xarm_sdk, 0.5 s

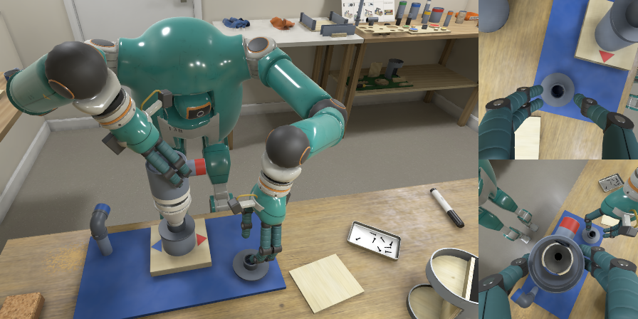R 567 -26 250, -25 37 -89, 82 57 1, 67, tips 0 -46 145, 12 37 146, -12 40 146. L 636 128 89, 6 -22 -97, -96 -27 1, 46, tips 0 32 145, 12 -31 147, -12 -31 146. Base. Camera 1040 42 612, -79 11 -60, 13 99 1
right.set_servo_cartesian([566.5, -25.7, 249.6, 179.5, -26.6, 125.1])
right.set_gripper_position(452)
right.move_thumb(0.0, -45.7, 145.3)
right.move_index(11.5, 37.2, 146.2)
right.move_middle(-11.5, 39.8, 146.4)
left.set_servo_cartesian([636.4, 127.9, 88.9, 179.6, -13.3, -74.2])
left.set_gripper_position(310)
left.move_thumb(0.0, 32.3, 145.1)
left.move_index(11.5, -30.8, 146.6)
left.move_middle(-11.5, -30.8, 146.3)
base.move(0.0, 0.0, 0.0)

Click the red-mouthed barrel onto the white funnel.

right.set_servo_cartesian([566.6, -25.8, 238.7, 179.6, -26.6, 125.6])
right.set_gripper_position(354)
right.move_thumb(0.0, -27.9, 143.4)
right.move_index(11.5, 22.2, 144.2)
right.move_middle(-11.5, 27.2, 144.9)
left.set_gripper_position(312)
left.move_thumb(0.0, 32.0, 145.2)
left.move_index(11.5, -30.3, 146.7)
left.move_middle(-11.5, -30.8, 146.6)
